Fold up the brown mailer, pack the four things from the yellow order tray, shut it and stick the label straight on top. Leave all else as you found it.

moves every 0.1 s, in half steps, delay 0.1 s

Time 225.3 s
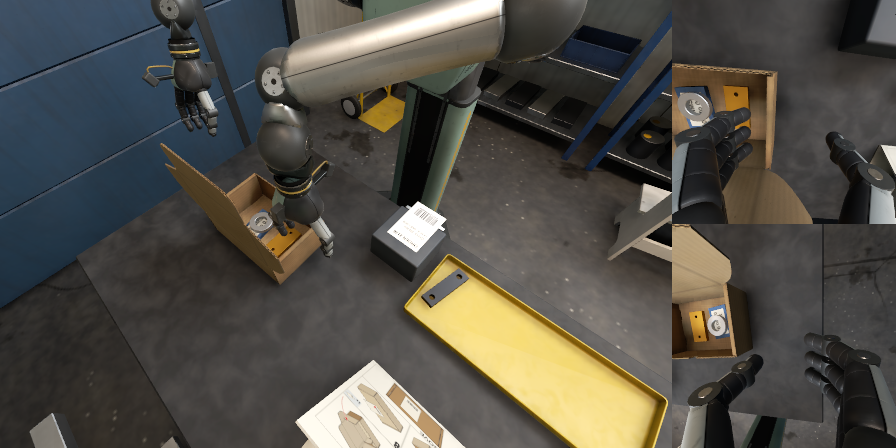C555 R415613404495595469426517566047t500467644i523531646m500532647r477531646e429537500 L483629332500600500575500434087t500559645i523454647m500453647r477455647e556537343

L631492459495510504500t500497500r500499500e625486467
L633490470492512504500t500497500e632500472
L633490473492512504500t500497500
L636490473493514502500t500497500
L635490474493514502500t500496500
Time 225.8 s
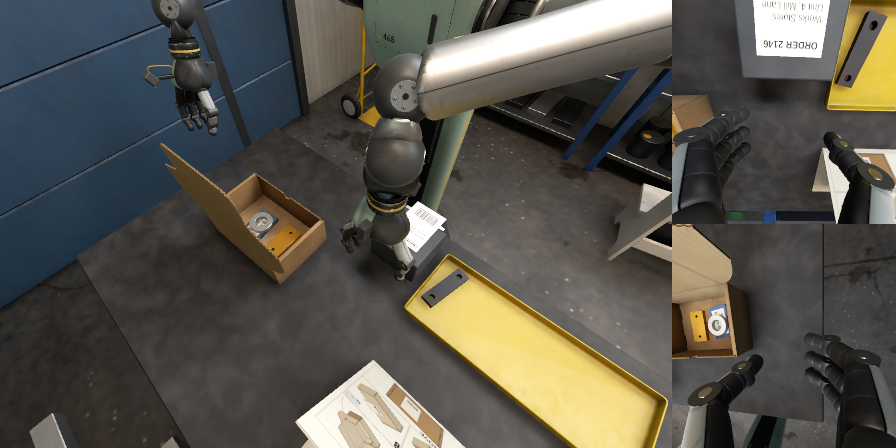C555 R416613404495595469426517566047t500467644i523531646m500532647r477531646e429537500 L518627319495600494568499427085t500556645i523453647m500453647r477453647e593535334

L632490475492514504500
L631494476493512502500t500496500e630542524
L614510479498510499500e599546522
L591534483504510495500t500497500e560546513
L554572488512506487500e500524493
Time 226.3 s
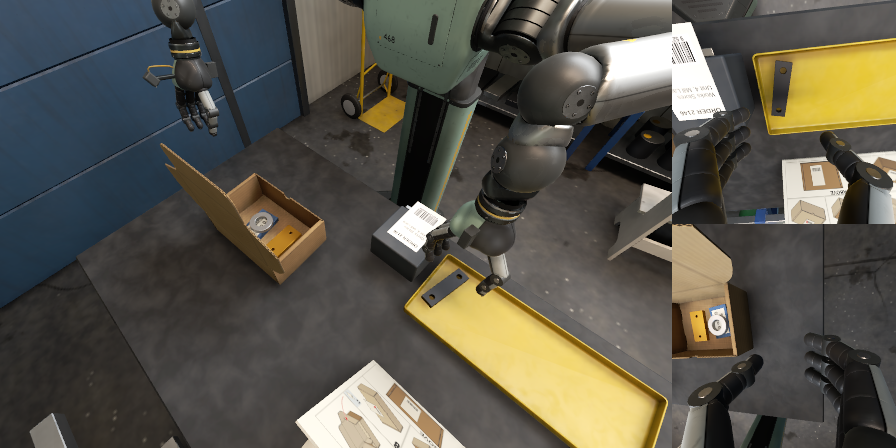C555 R416613404495595469426517566047t500467644i523531646m500532647r477531646e429537500 L553626312491599490559497419080t500551645i523453647m500453647r477453647e630546338

L523596493519502482500t500498500e451504475
L505566496512500487500
L502520501
L504498505
hold
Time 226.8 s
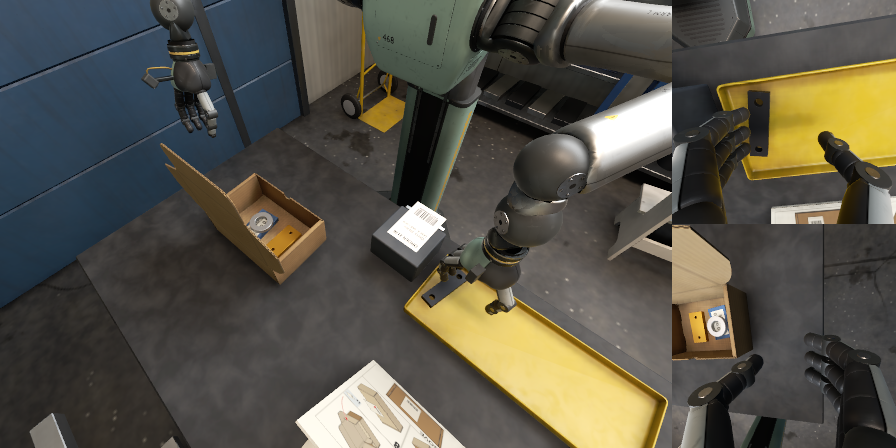C555 R415614403495595470426517566047t500467644i523531646m500532647r477531646e429537499 L561643309500600500556500417078t500549645i523453647m500453647r477453647e627550336

hold
hold
L497498500
L498498499
hold
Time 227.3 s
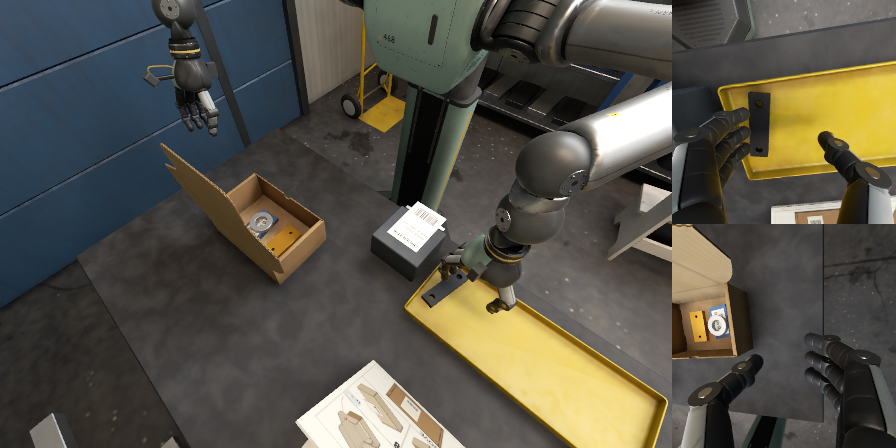C555 R416613404495595469426517566047t500467644i523531646m500532647r477531646e429537499 L561643310500600500556500417078t500549645i523453647m500453647r477453647e627550336

L500498503
hold
hold
L508502506t500504500i500496500m500496500r500496500
L516508509500502500500t500507500i500492500m500492500r500492500
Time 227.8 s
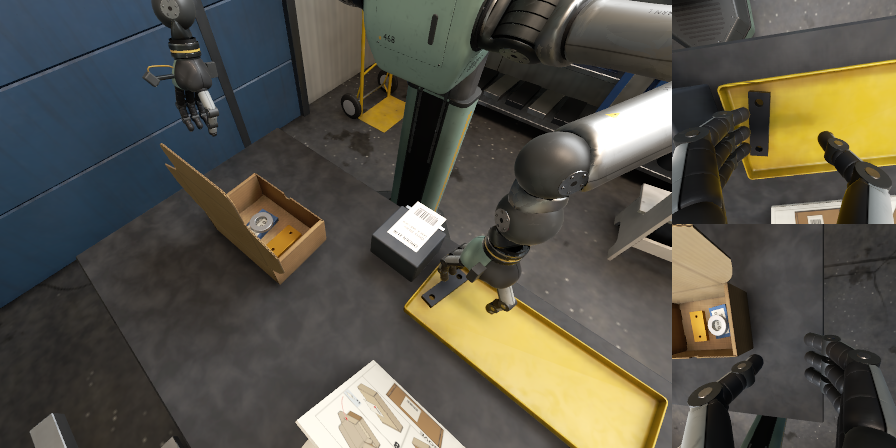C555 R416613404495595469426517566047t500467644i523531646m500532647r477531646e429537500 L561643310500600500556500417078t500549645i523453647m500453647r477453647e626550336

L514514508t500510500i500490500m500490500r500490500
L508518503t500512500i500489500m500489500r500489500
L502522501t500511500i500491500m500491500r500491500
L499524502
L500524503t500504500e495516494
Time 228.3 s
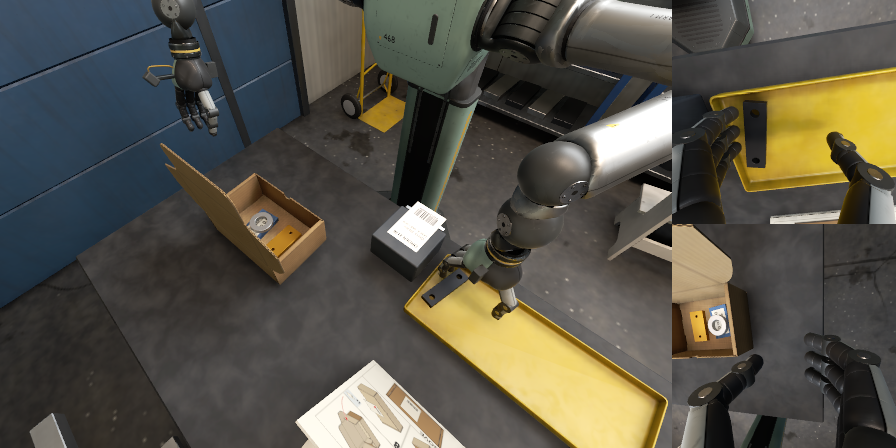C555 R416613404495595469426517566047t500467644i523531646m500532647r477531646e429537500 L563647310500600500555500417104t500561645i523440647m500440647r477440647e628552336

L503520502t500501500e496518495
L503516502
L502512501
L501506498
L505500494e497508498
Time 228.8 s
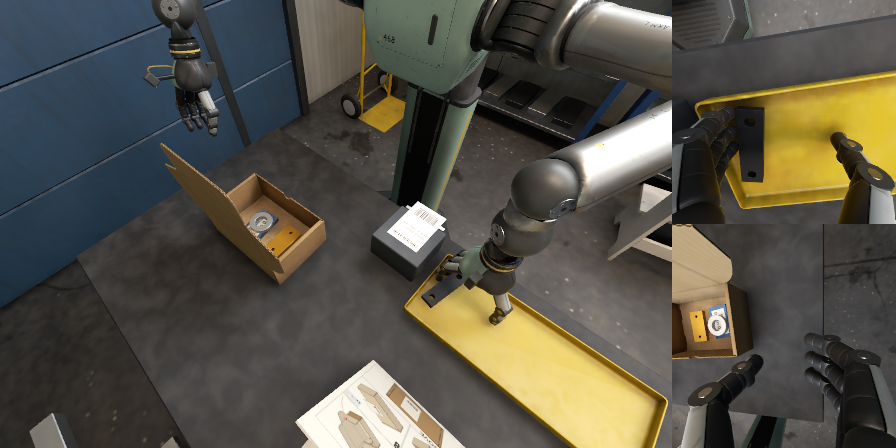C555 R416613404495595469426517566047t500467644i523531646m500532647r477531646e429537500 L563653310500600500555500417109t500564645i523437647m500438647r477438647e628556335

L510498487e501512498
L515498484e503512500
L517498481
L516498482r500501500
L511498486
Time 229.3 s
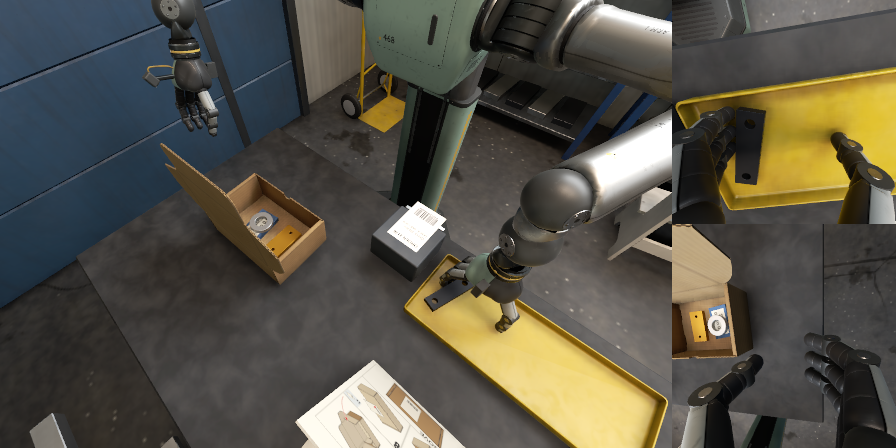C555 R416613404495595469426517566047t500467644i523531646m500532647r477531646e429537500 L566653307500600500555500417109t500564645i523437647m500437647r477436647e630558335

L507498490
hold
Lr500502500
hold
Li500500499r500502500
Lr500502500
hold
L503498502
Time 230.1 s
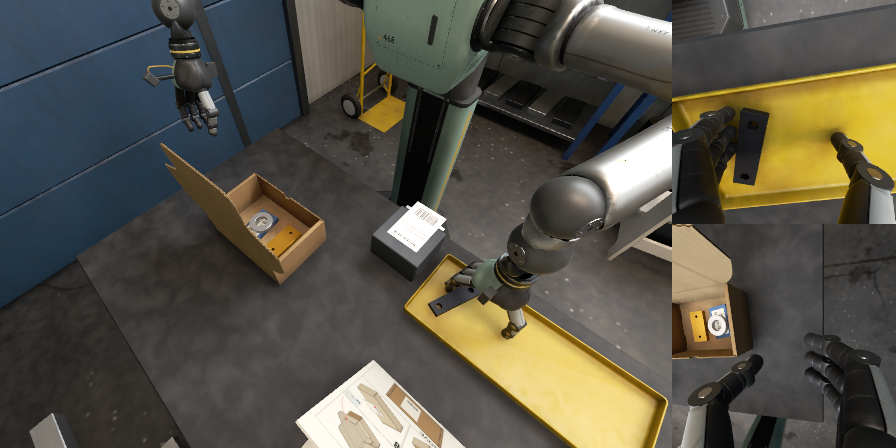C555 R416613404495595469426517566047t500467644i523531646m500532647r477531646e429537500 L567653304500600500555500417109t500564645i523437646m500437647r477437646e630558335

hold
Lr500502501
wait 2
L495498506500502500500t500497500i500504500m500503500r500501500
L488498509500506500500t500493500i500508500m500506500
L488498509500506500500t500490500i500511500m500509500
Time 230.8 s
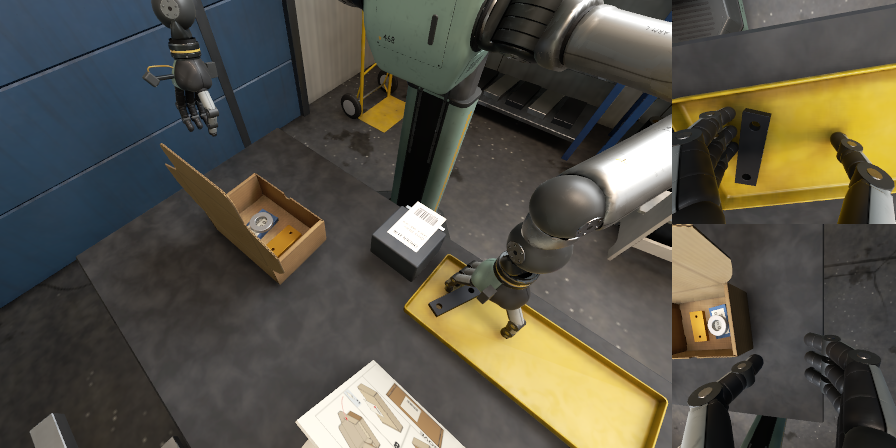C555 R416613404495595469426517566047t500467644i523531646m500532647r477531646e429537500 L567653305500600500554500416107t500563645i523439646m500439647r477438647e630558335

L491498506500504500500t500490500i500511500m500511500r500499500
L494498505500504500500i500511500m500511500
L494498505500504500500t500494500i500511500m500512500
L492498507500504500500t500495500i500511500m500512500
L492498507t500494500i500512501m500512500
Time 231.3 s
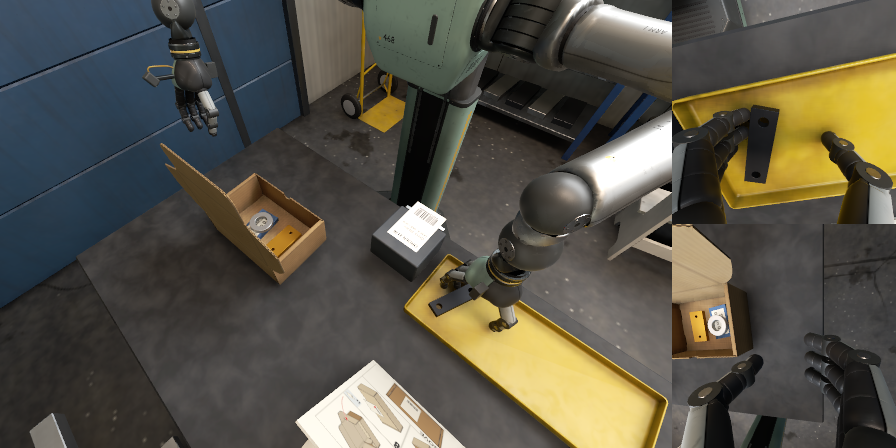C555 R416613404495595469426517566047t500467644i523531646m500532647r477531646e429537500 L564653306500600500551500414081t500552645i523456646m500453647r477437647e628558335

L494498505500504500500t500493500i500505500m500498500
L494498505t500493500i500505500
L494498505498504499500t500493500i500504500
L495498506t500493500
L495498506500504500500t500493500
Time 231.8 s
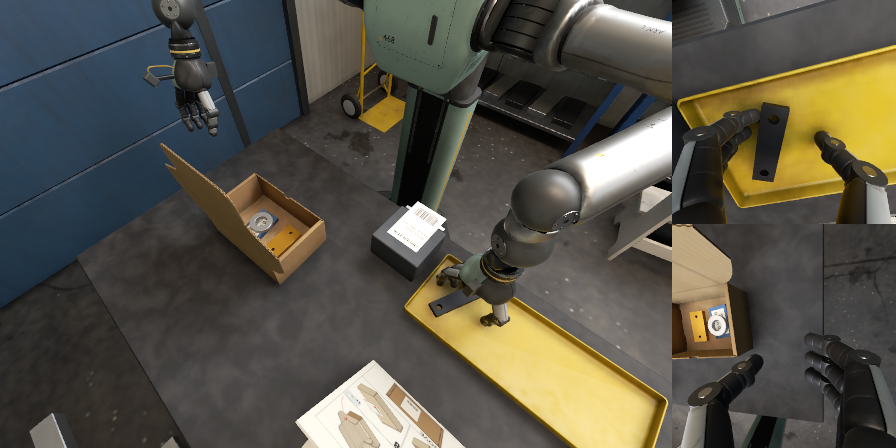C555 R416613404495595470426517566047t500467644i523531646m500532647r477531646e429537500 L562653307500600500548500412071t500544645i523465647m500454647r477437647e626557334

L494498505t500496500
L492498507500504500500t500496500
L492498507t500496500
L494498505499504502500t500497499i500502500m500502500r500503500
L494498505t500488497i500507499m500508500r500508501
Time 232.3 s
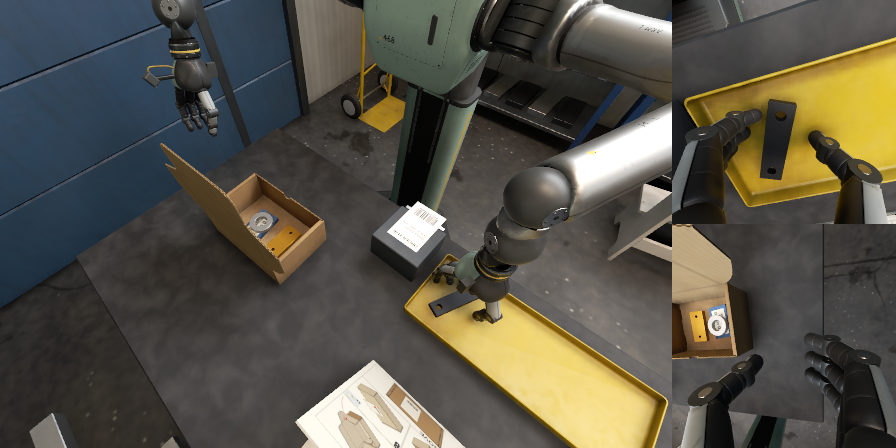C555 R416613404495595469426517566047t500467644i523531646m500532647r477531646e429537500 L560653308500600500545500411066t500537645i523467647m500454647r477437647e625557334

L494498505500504500500t500477494i500512498m500515499r500515502
L494500505t500471490i500514496m500518498r500519501
L494500505500504500500t500478493i500510498m500516498r500518500
L494500505t500517505i500489502m500500501r500520499
L496506505500502500500t500527507i500487502r500514498
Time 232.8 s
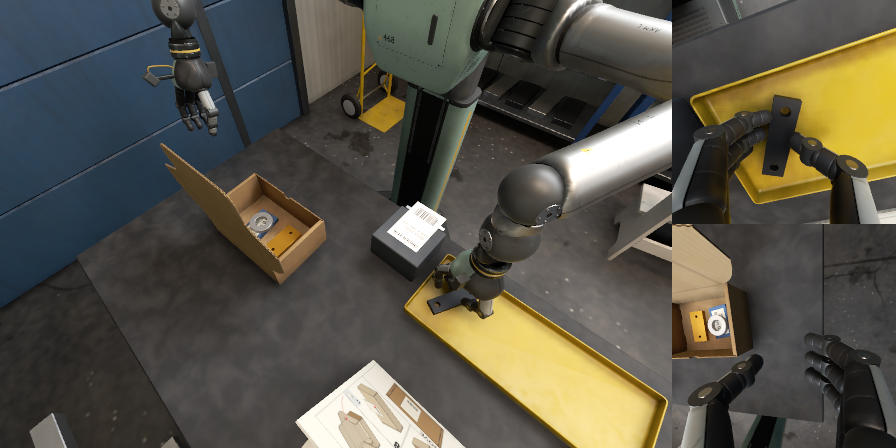C555 R416613404495595469426517566047t500467644i523531646m500532647r477531646e429537500 L558653309500600500542500409021t500512638i523477645m500473645r477458648e624556333

L499510504t500532507i500487502r500506499
L502508501t500519503i500496500
Lt500503500
Lm500497501
Lt500497499i500501500m500499500r500501500
Lt500492499i500504500m500504500r500504500
L502506501t500485497i500508499m500508499r500508499
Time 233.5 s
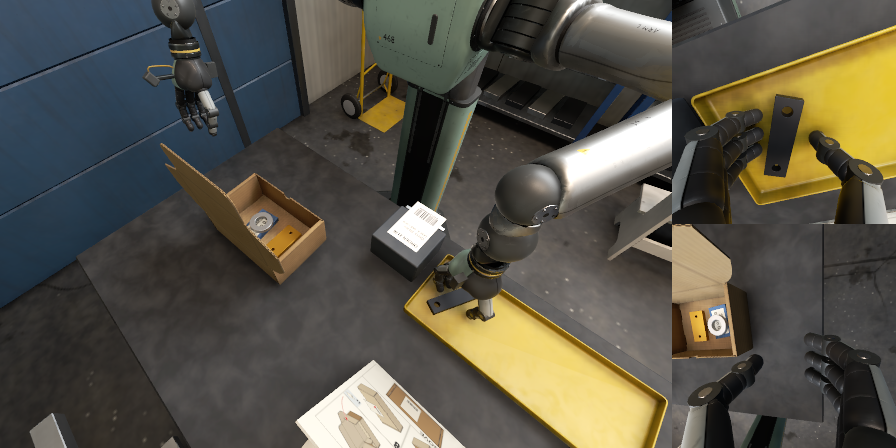C555 R416613404495595469426517566047t500467644i523531646m500532647r477531646e429537499 L558653309500600500541500409051t500538645i523467646m500469646r477467646e623556333

Lt500480495i500511498m500511498r500511498
L503502500t500482495i500511498m500511498r500511498
L503494500t500486497i500510499m500510499r500510499
L503488500i500508499m500510499r500511499
L500480503t500489497i500507499m500510498
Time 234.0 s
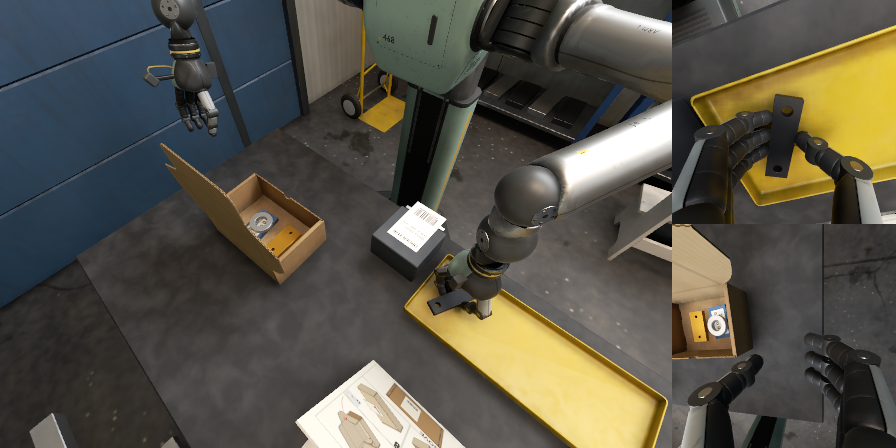C555 R415613404495595470426517566047t500467644i523531646m500532647r477531646e429537500 L558653309500600501541501409026t500521642i523479645m500478645r477476645e623557333

L499472504t500487496i500507499m500510498r500511498
L500470503t500489496i500507499m500509498r500509498
L502480501t500492498i500507499m500507499r500506499
Lt500494499i500506499m500506499r500505499
Lt500509506i500496503m500495503r500496503
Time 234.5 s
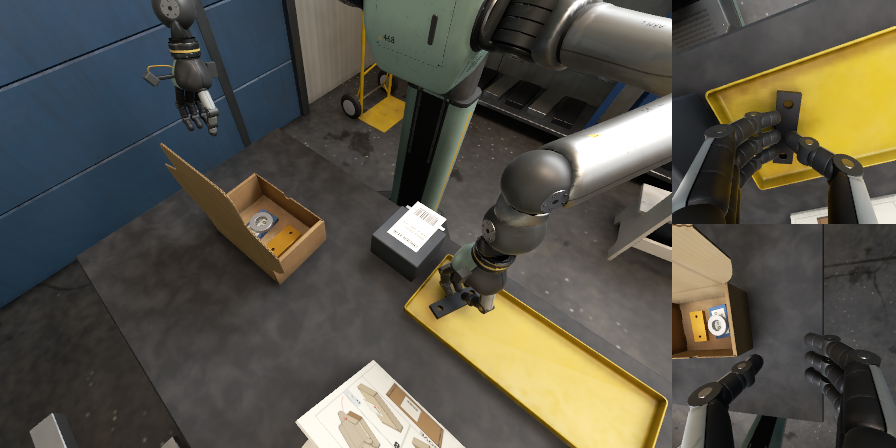C555 R416613404495595469426517566047t500467644i523531646m500532647r477531646e429537500 L558648309500600500541500409002t500509639i523488644m500490643r477488644e624555334

Lt500508506i500497503m500497503r500498503
Lt500505505i500499503m500499503r500500503
Lt500500502i500503501m500502501r500503501
Lt500497501i500504500m500504500r500505500
Lt500496501i500505500m500505500r500506500
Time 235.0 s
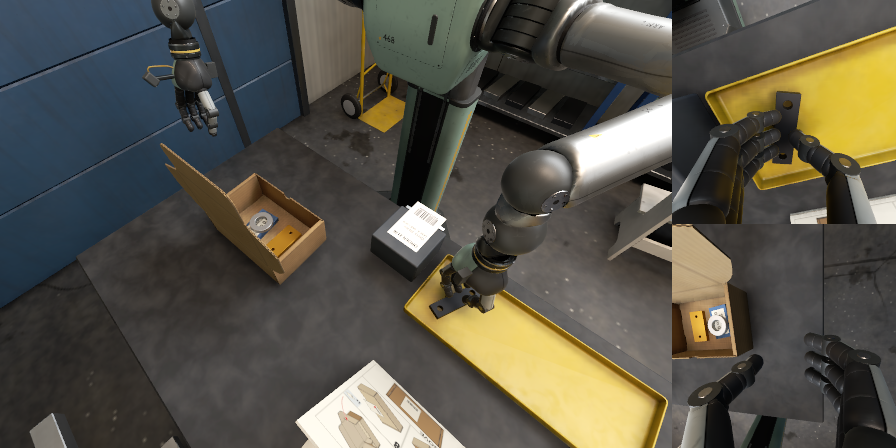C555 R416613404495595469426517566047t500467644i523531646m500532647r477531646e429537500 L558648309500600500541500409007t500514644i523488647m500489647r477488647e624555334

Lt500496500i500505500m500505500r500505500
Lt500495500i500505500m500505500r500505500
Lt500495500i500504500r500503500
Lt500493497i500504498m500504498r500504498
Lt500486493i500507497m500509496r500508496
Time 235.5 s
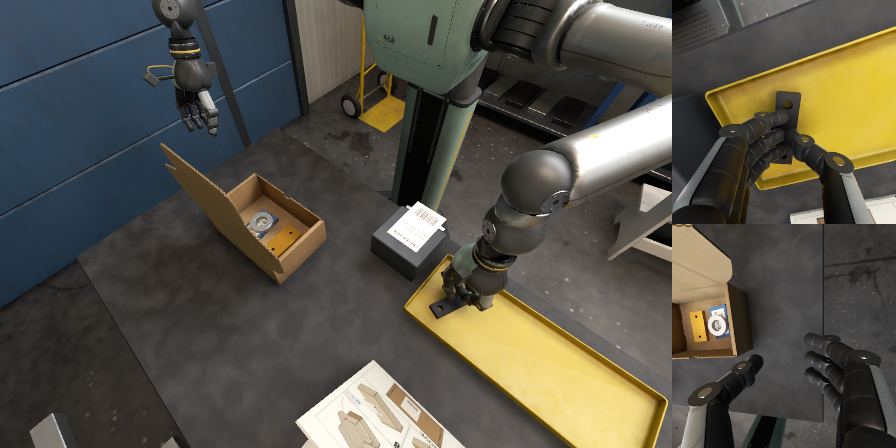C555 R416613404495595469426517566047t500467644i523531646m500532647r477531646e429537500 L558648309500600500541500409000t500509645i523495647m500494647r477495647e624555334

Lt500492497i500503499m500506498r500504499
Lt500498499i500499501m500504499r500499501
hold
Lt500500499m500503499r500497501
L501496506t500507500i500491501m500495499r500490501
L501496508t500519501i500479501m500485500r500483501
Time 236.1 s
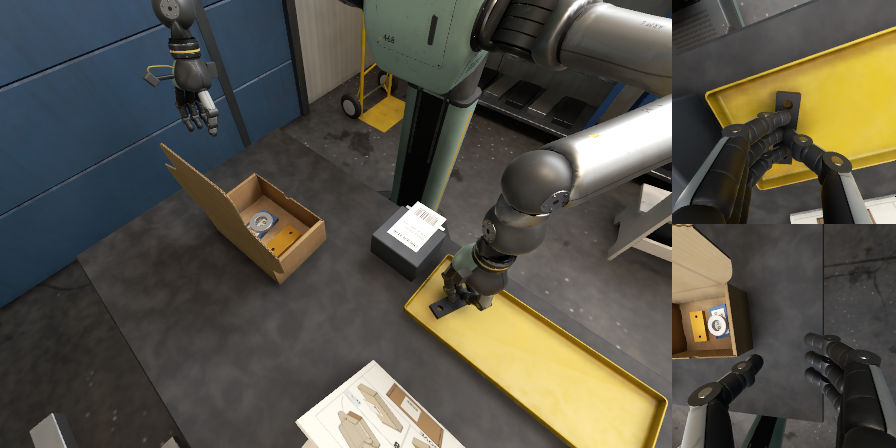C555 R416613404495595469426517566047t500467644i523531646m500532647r477531646e429537500 L558648309500600500541500409000t500507644i523497646m500493648r477498646e624555334

Lt500521501i500475501m500480500r500473501
Lt500520500i500482500m500482500r500478500
L500498503i500487500m500487500
Lm500492499
Lr500497500
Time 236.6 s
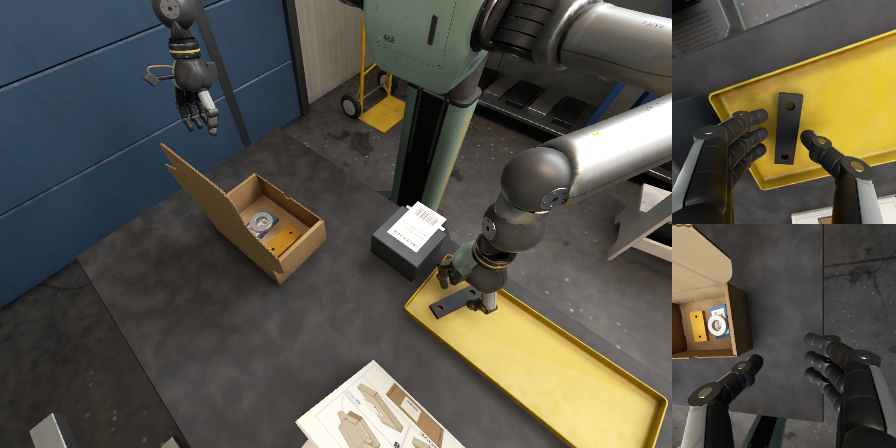C555 R416613404495595469426517566047t500467644i523531646m500532647r477531646e429537500 L558647310500600500541500409040t500530645i523472647m500472647r477471647e624555334

Lt500502500
hold
hold
L500508497
L496518495
L498522496500502500500
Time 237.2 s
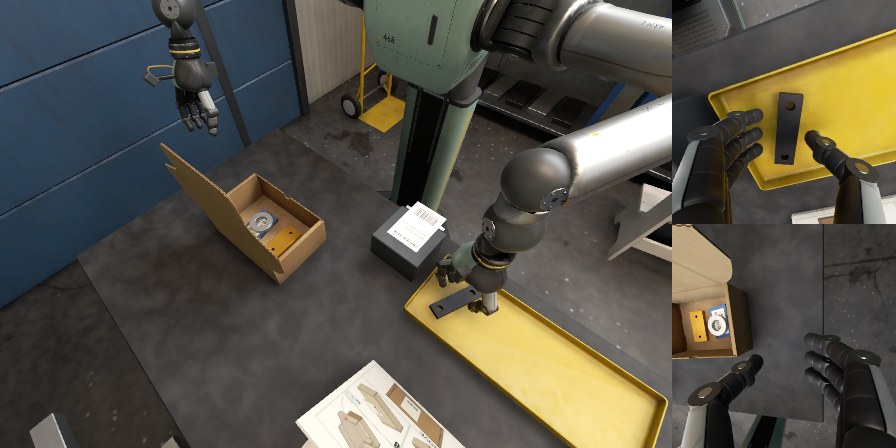C555 R416613404495595469426517566047t500467644i523531646m500532647r477531646e429537500 L558648309500600500541500409048t500533645i523468647m500468646r477468647e624555334

L498520499
L500516503
L502512504
hold
hold
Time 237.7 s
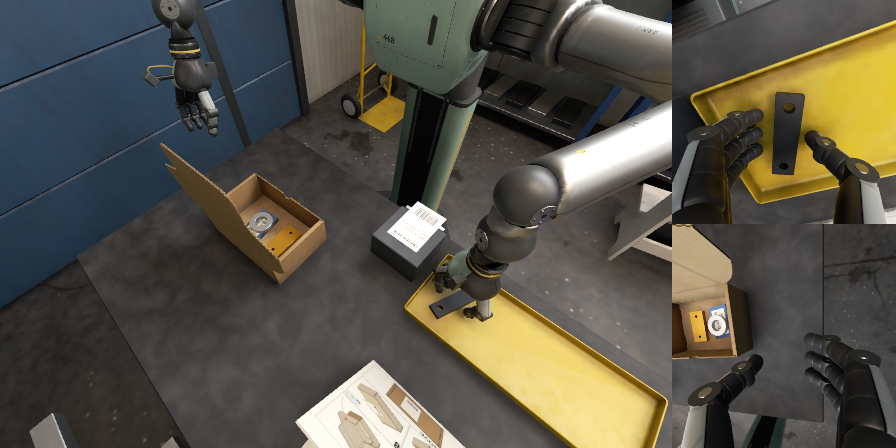C555 R416613404495595469426517566047t500467644i523531646m500532647r477531646e429537500 L557653309500600500540500408048t500533645i523468647m500468646r477468646e623557333

Li500499500
hold
Lt500498500i500501500m500501500r500501500
L502504501t500495500i500504500m500505500r500505500
hold
Lt500495500i500505500
Lt500495500i500505500m500504500r500504500
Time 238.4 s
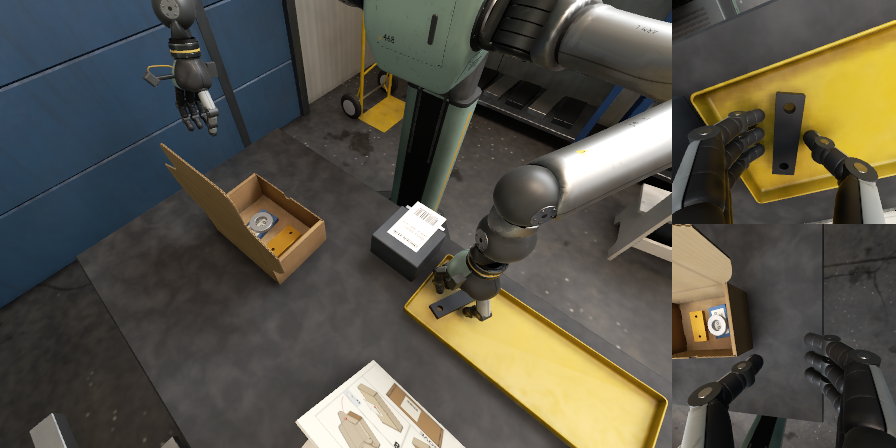C555 R416613404495595469426517566047t500467644i523531646m500532647r477531646e429537499 L557653309500600500540500408042t500531645i523470646m500471646r477471646e623557333

Lt500495500m500504500r500504500
Lt500495500i500504500m500504500r500504500
Lt500495500i500504500m500504500r500504500
Lt500495500i500504500m500504500r500504500
Lt500495500i500504500m500504500r500504500
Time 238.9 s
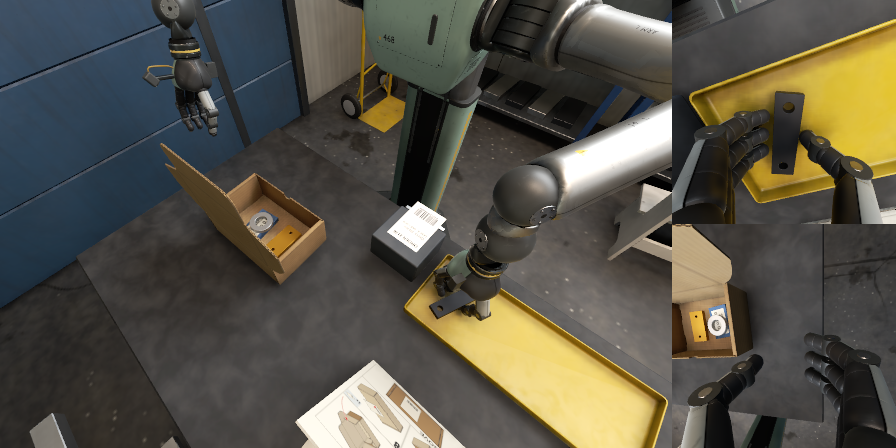C555 R416613404495595469426517566047t500467644i523531646m500532647r477531646e429537499 L557653309500600500540500408034t500527645i523475646m500475646r477476646e622557333

Lt500495500i500504501m500504501r500504501
Lt500494499i500504500m500504500r500504500
Lt500499500i500505500m500505500r500505500
Lt500496499i500502500m500502500r500502500
Lt500488496i500505498m500504498r500505498
Lt500480493i500508497m500507497r500508497
Lt500478492i500509497m500509497r500509497
hold
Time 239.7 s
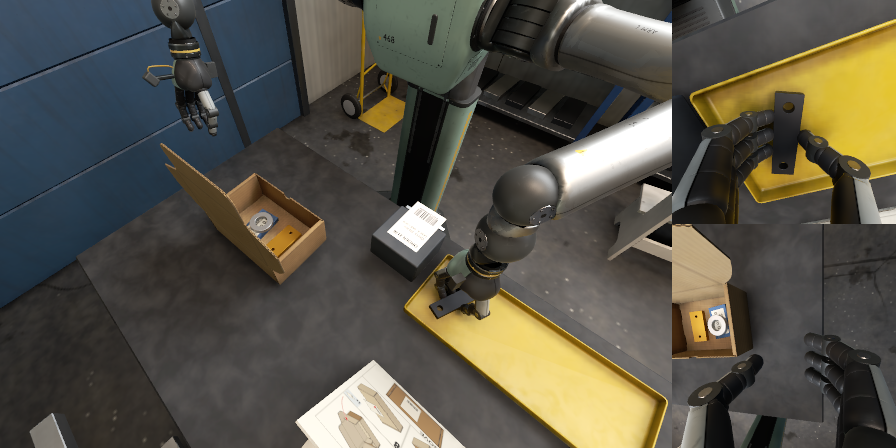C555 R416613404495595469426517566047t500467644i523531646m500532647r477531646e429537500 L557653309500600500540500408025t500524645i523481646m500481646r477481646e622557333

hold
L503500502t500480493
L503494502
L503488502
L500480503
L500472503t500481493i500510497m500510497r500511497
L500468503
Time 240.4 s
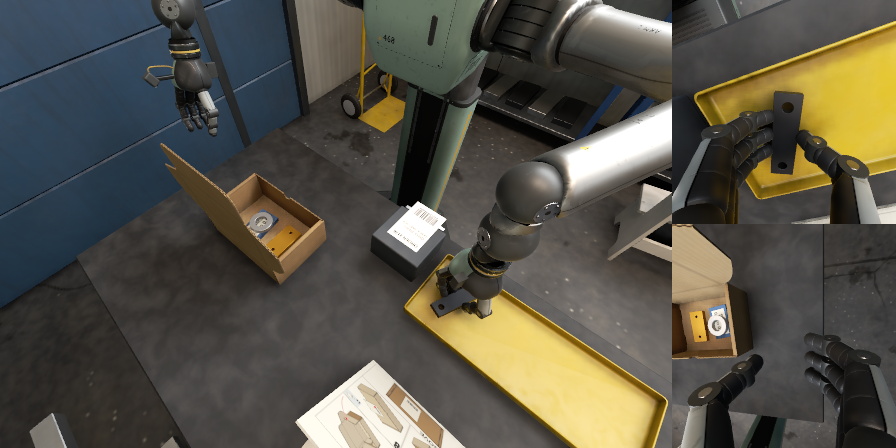C555 R416613404495595470426517566047t500467644i523531646m500532647r477531646e429537500 L557651309500600500540500408024t500523645i523481647m500481646r477481647e623556333

L500476503
hold
hold
hold
L500440503488500509500
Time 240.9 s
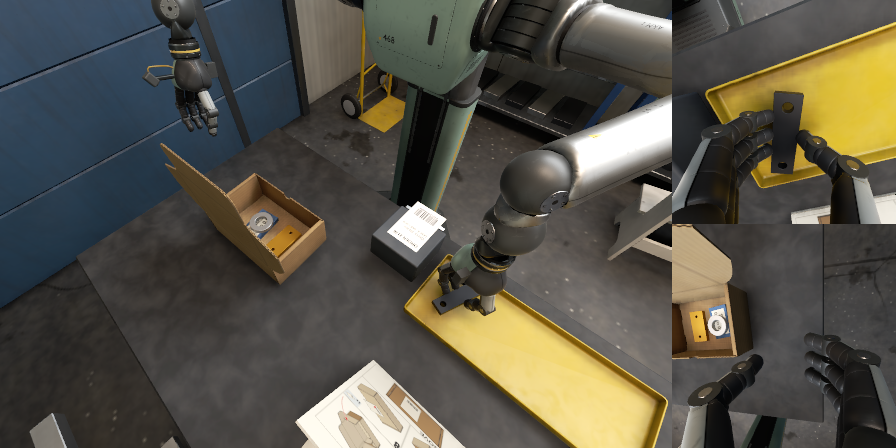C555 R416613404495595469426517566047t500467644i523531646m500532647r477531646e429537500 L557647309500600500540500408024t500523645i523481647m500481647r477481647e624555333

L498388506478498519500e558486529
L479388514479496517500
L453418519487490510500
L415458523498484503500e428446483
L385486526504480498500e383428479
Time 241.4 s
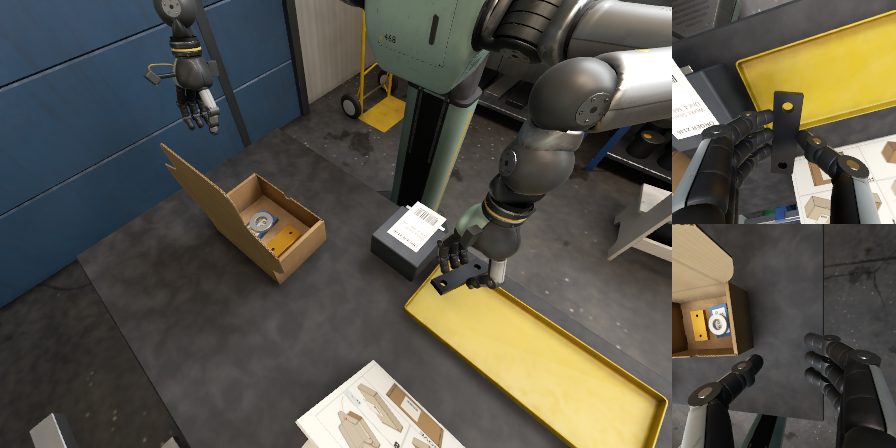C555 R416613404494595469426517566047t500467644i523531646m500532647r477531646e429537500 L550625311489598486546493412024t500523645i523481647m500481647r477481647e630551337

L373498529508478496500e359438481
L373500534511476496500e354462487
L374502537511476496500e351478495
L376504534510476497500e354492504
L376504534510478497500e355486523
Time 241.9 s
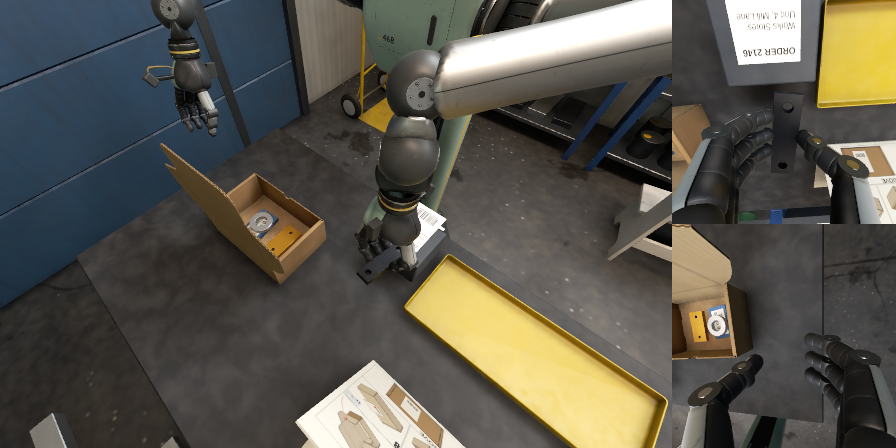C555 R415613404495595469426517566047t500467644i523531646m500532647r477531646e429537500 L515626320496600493564497423024t500523645i523481647m500481647r477481647e593537333

L375502538508478496500e355490535
L382500546507484498500e370504539
L384500560506488499500e378514545
L394500570e390516549
L402502576e402518553
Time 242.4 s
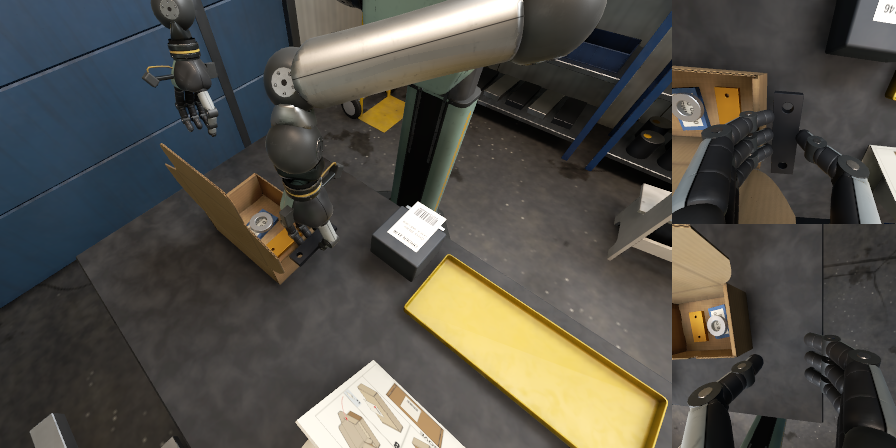C555 R415614404495595469426517566047t500467644i523531646m500532647r477531646e429537500 L481628333501600500576500435024t500523645i523481647m500481647r477481647e556537343

L410520569e408526555
L422546559
L449574537
L476590515
L495580504
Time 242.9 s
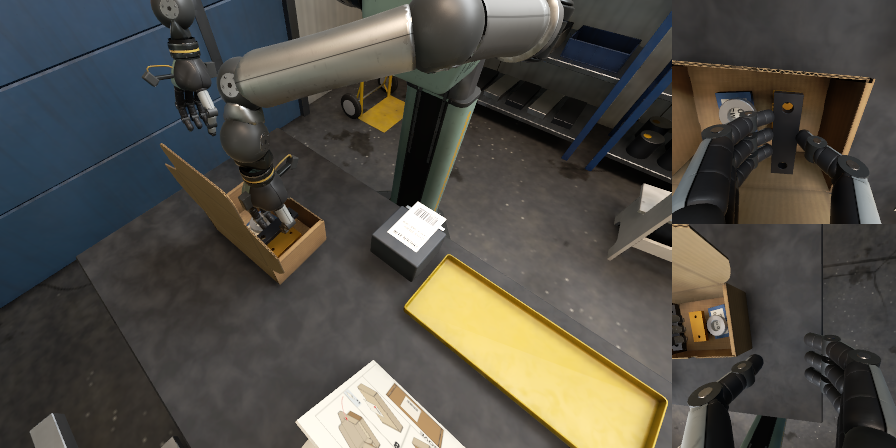C555 R415613404495595469426517566047t500467644i523531646m500532647r477531646e429537500 L461640349501600500575500434024t500523645i523481647m500481647r477481647e534546356

L504554501
L506524499t500482493r500511495
hold
hold
hold
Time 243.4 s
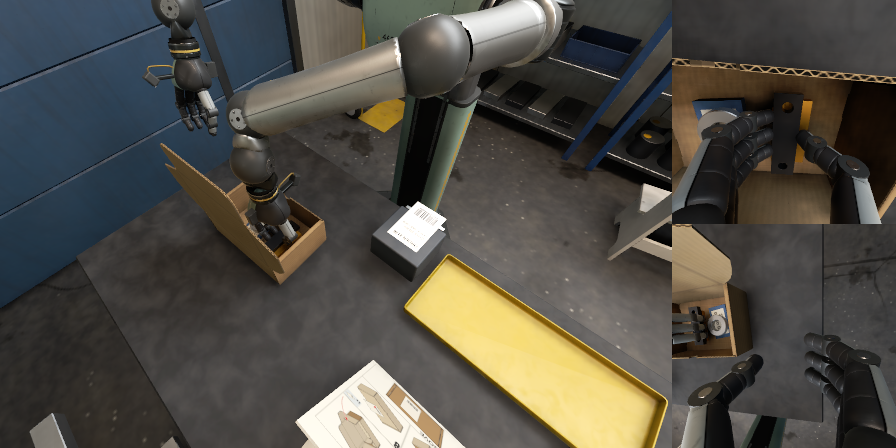C555 R415613404495595469426517566047t500467644i523531646m500532647r477531646e429537500 L460651349500600500576500434024t500523645i523481647m500481647r477481646e532554355

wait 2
Lt500491497i500505498m500505498r500506498
L504494501t500501500i500501500m500501500r500501500
L504490501i500499500m500499500r500499500
L504478501
L512438497t500500499i500499500m500499500r500499500
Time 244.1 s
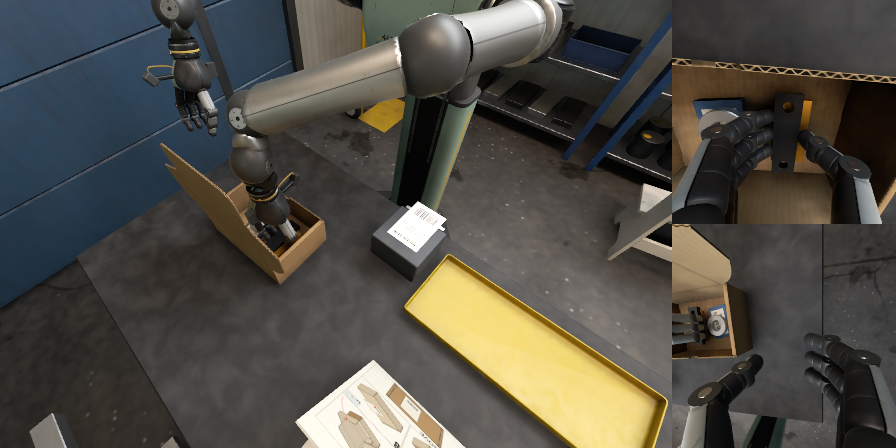C555 R415613404495595469426517566047t500467644i523531646m500532647r477531646e429537500 L460650349500600500576500434027t500525645i523480647m500480647r477480646e532553355

L526400492t500502500i500496500m500496500r500496500
L553398480t500506500i500492500m500492500r500492500e548426486
L580422468t500509500i500490500m500490500r500490500e569434472
L594444459500506500500t500507500e582452462
L594460459500516500500
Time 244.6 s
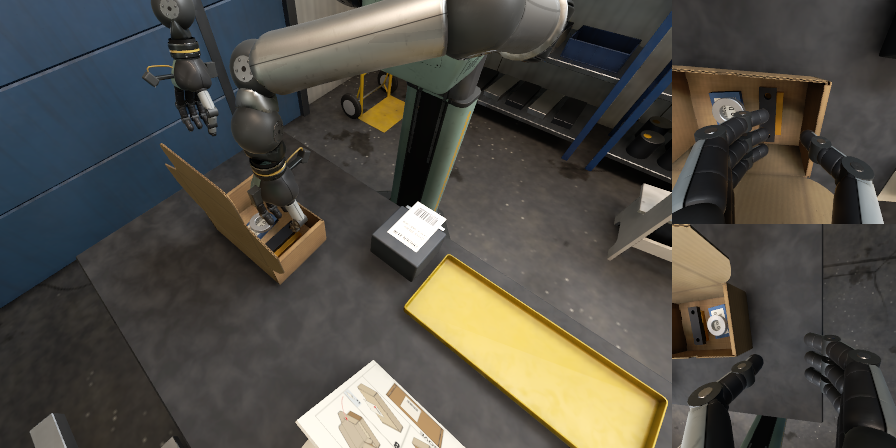C555 R415613404495595469426517566047t500467644i523531646m500532647r477531646e429537500 L470629344500600500575500434038t500529645i523473647m500473647r477473646e544538350

L563472477499540502500r500498500
L527474498496566502500
L500476513494588501500
L487478520494598501500
L486480522493600502500
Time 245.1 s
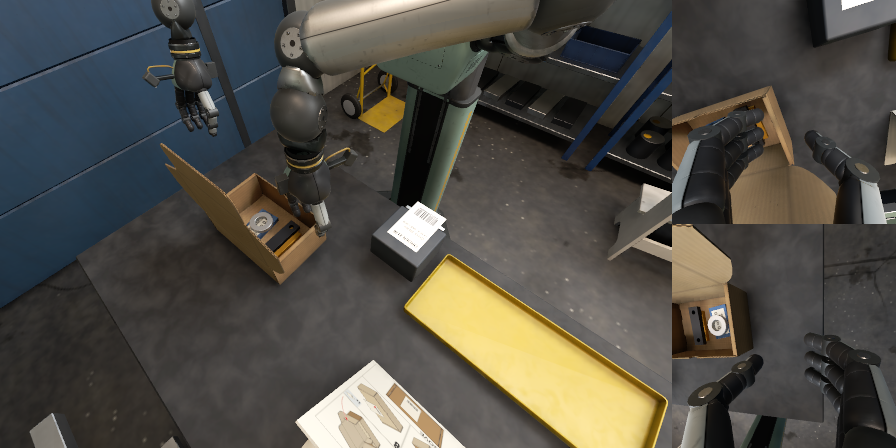C555 R416613404495595469426517566047t500467644i523531646m500532647r477531646e429537500 L484621339497600498545499411046t500533645i523469647m500469647r477469646e559529346

L487480520492602504500
L488480519490602503500
L491482516489600502500
L491482516489602502500e499470524
L492484517487602500500e501476518
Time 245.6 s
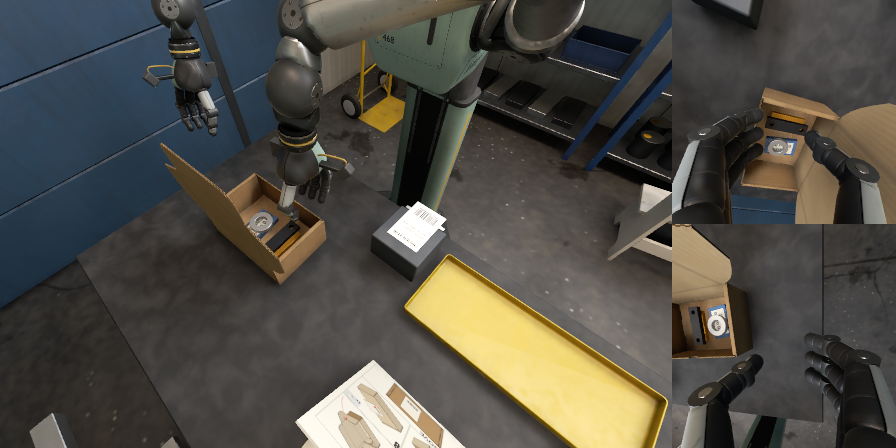C555 R415613404495595469426517566047t500467644i523531646m500532647r477531646e429537500 L479616345491599495445491417046t500533645i523469647m500469647r477469646e559522351

L491484516484602501500e502490507
L493488512484600501500e503496502
L496488509483598499500e502492507
L496488509481600498500e505494504
L497490510481600498500e504492505
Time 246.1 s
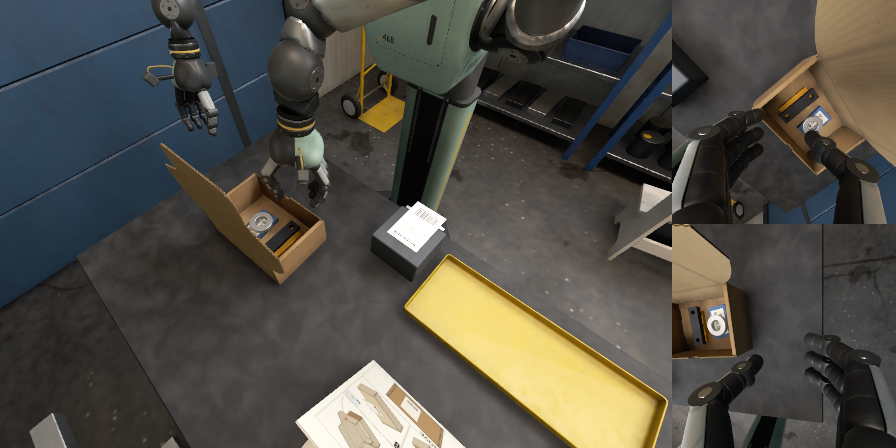C555 R415613404495595469426517566047t500467644i523531646m500532647r477531646e429537500 L476612348485599492401485499046t500533645i523469647m500469647r477469646e561517354

R511496506 L498492509480598497500e504496501
R546492532 L498492509477598497500e503496502
R584488561 L500492507477598497500e506498499
R603484576 L502492507475600496500e506498499
R605484577500498500500 L501494506474596495500e505500496
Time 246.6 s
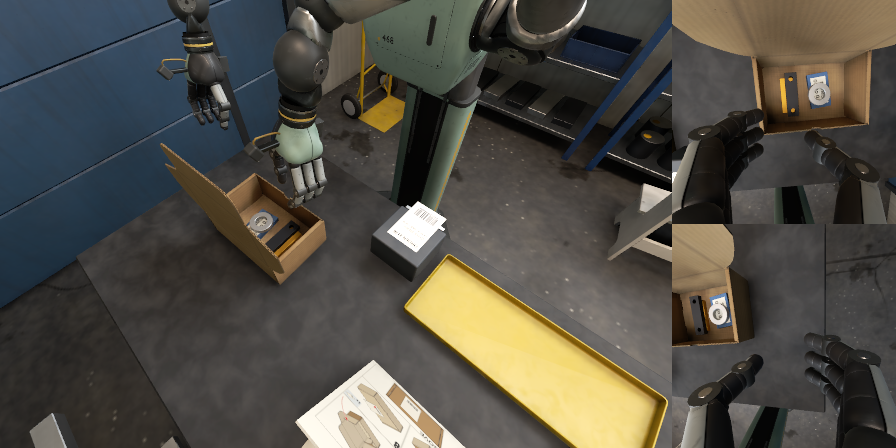C555 R422613409495595469426517566047t500467644i523531646m500532647r477531646e430537507 L475611350479597490436494577046t500533645i523469647m500469647r477469646e563515355

R603486573 L500496503474596495500e505502496
R596488568 L500498500475592493500
R559494542 L503498500485554496500
R522498514 L503498500496518499500
hold
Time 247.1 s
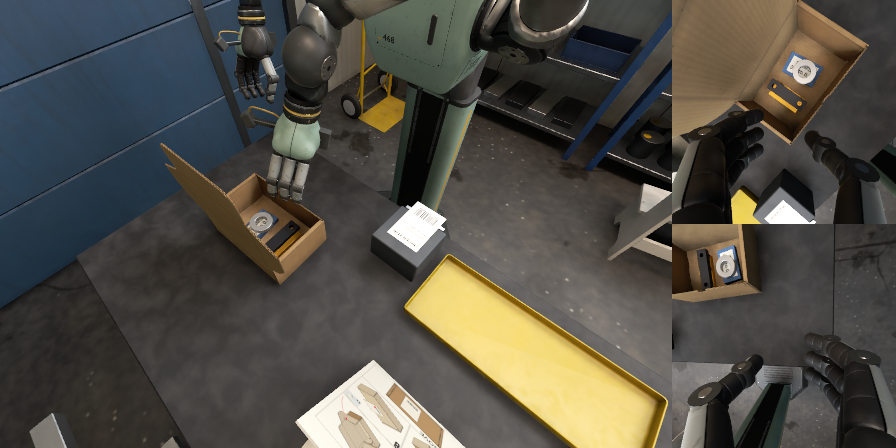C555 R448609428494595468426517565047t500467644i523531646m500532647r477531646e432539521 L474609351474596488517517597046t500533645i523469647m500469647r477469646e565514355

L501500498
hold
L505498504499500502500
R507496500
hold
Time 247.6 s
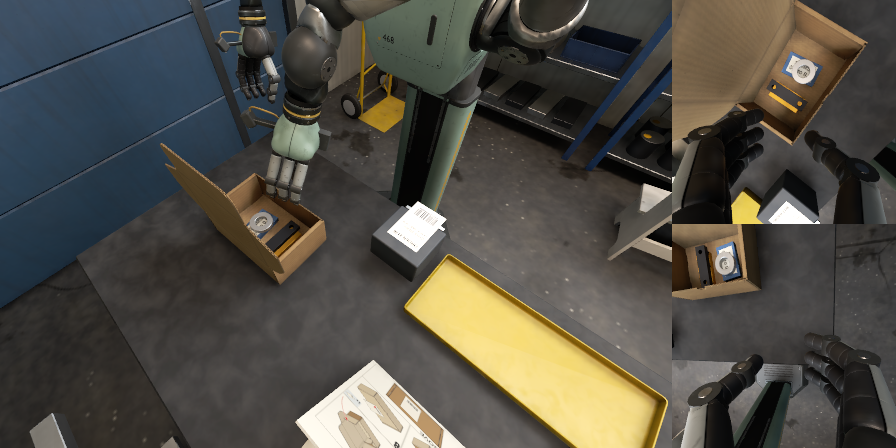C555 R449609428495595469426517565047t500467644i523531646m500532647r477531646e432539521 L474610351473596488520517596046t500533645i523469647m500469647r477469646e566514355

R504496498
hold
hold
L503498500
B502500505
